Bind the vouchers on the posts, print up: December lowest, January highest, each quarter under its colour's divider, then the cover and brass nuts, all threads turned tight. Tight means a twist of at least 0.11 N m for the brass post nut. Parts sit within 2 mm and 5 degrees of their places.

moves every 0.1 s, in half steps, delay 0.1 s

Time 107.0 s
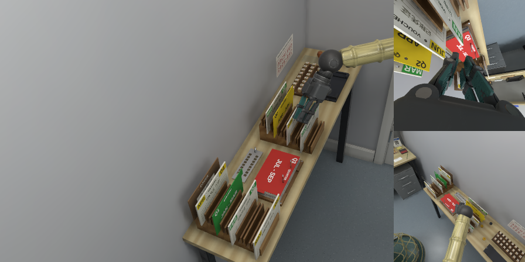C544 R556778538452580463536479409015e705729554

R496476559546446470500e408442479
R497482561546446472500
R499492561546446472500
R498508559544450473500
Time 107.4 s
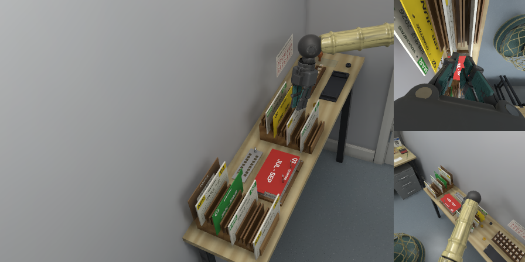C544 R556773551483596478568496427015e687717550

R498522551538458479500
R499530532525472486500
R499530517514486492500
R499518504
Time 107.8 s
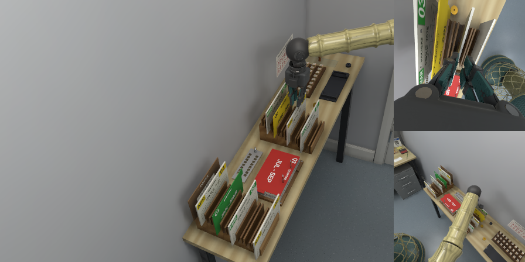C544 R556778561499600498585500448015e676712546

hold
R499500498
R500500500
hold
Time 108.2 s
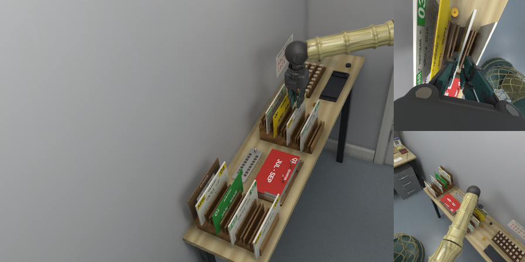C544 R555780561500600499586500449015e674711545

hold
R500506500
R500518500e502512508
R500532500e503516510
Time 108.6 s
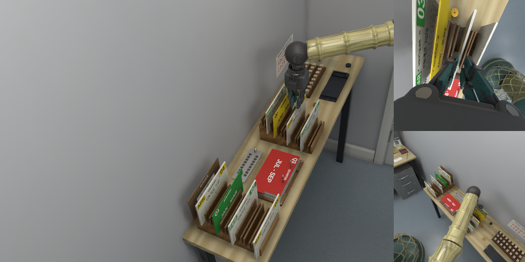C544 R555781561500600500586500449015e674711545

R500540500e500516508
R499532498
R499522496
R499510498
